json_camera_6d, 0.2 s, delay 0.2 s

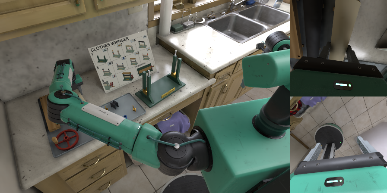R 516 -64 846, 1 68 73, 98 -15 13, 110. L -410 -11 1072, 0 68 73, 82 -42 39, 47. Base. Camera 856, 0 -68 -73
{"right": {"position": [0.516, -0.064, 0.846], "rotation": [-0.199, -0.714, 0.672, 0.980, -0.149, 0.131], "gripper": 0.110}, "left": {"position": [-0.410, -0.011, 1.072], "rotation": [-0.577, -0.594, 0.560, 0.816, -0.421, 0.395], "gripper": 0.047}, "base": [0.000, 0.000, 0.000]}

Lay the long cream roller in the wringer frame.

{"right": {"position": [0.517, -0.064, 0.846], "rotation": [-0.199, -0.715, 0.671, 0.980, -0.148, 0.132], "gripper": 0.110}, "left": {"position": [-0.325, -0.058, 1.023], "rotation": [-0.762, -0.471, 0.444, 0.648, -0.562, 0.515], "gripper": 0.038}, "base": [0.000, 0.000, 0.000]}
